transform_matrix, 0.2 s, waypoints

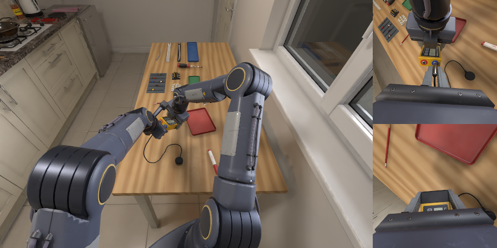R 566 -398 93, 33 6 -94, -94 -9 -33, 65. L 512 -299 167, 33 -51 -79, -94 -9 -33, 12. Camera 36 -53 750, 53 -43 -73, -63 -78 0
right matrix: 0.107 -0.938 0.330 0.566 -0.994 -0.092 0.061 -0.398 -0.027 -0.334 -0.942 0.093; gripper: 0.065
left matrix: -0.096 -0.939 0.330 0.512 -0.855 -0.092 -0.510 -0.299 0.509 -0.331 -0.794 0.167; gripper: 0.012

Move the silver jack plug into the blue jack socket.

right matrix: 0.112 -0.938 0.327 0.565 -0.993 -0.094 0.072 -0.394 -0.037 -0.333 -0.942 0.096; gripper: 0.055
left matrix: -0.095 -0.938 0.333 0.517 -0.856 -0.094 -0.509 -0.311 0.509 -0.333 -0.794 0.155; gripper: 0.000
